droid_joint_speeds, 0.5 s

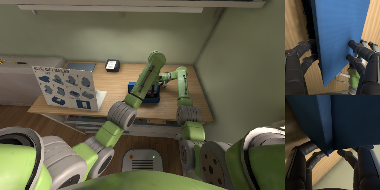R joints 7 13 56 27 72 -94 -62, 684 -106 909, 36 64 -68, 2 73 69, 22, tips 18 -19 147, 18 19 146, -18 19 147, -18 -19 146. L joints -32 16 71 28 48 -138 -99, 551 -72 991, 14 -1 -99, 99 -3 14, 66, tips 18 41 146, 18 -41 147, -18 -41 146, -18 41 146. Torso joints 692. Base. Head 0 55. Camera 106 -2 1527, 57 0 -82, 0 -100 0

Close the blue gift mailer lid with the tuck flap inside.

[0.00, 0.00, 0.00, 0.00, 0.00, 0.00, 0.00, 0.83, 0.001, 0.001, -0.003, 0.000, 0.000, 0.000, 0.000, 0.000, 0.000, 0.000, 0.000, 0.000, -0.05, -0.30, 0.06, 0.24, -0.14, 0.13, -0.05, 0.60, 0.000, -0.012, 0.000, 0.000, 0.012, -0.001, 0.000, 0.020, -0.002, 0.000, -0.015, -0.001, 0.000, 0.000, 0.000, 0.000, 0.00, 0.00]
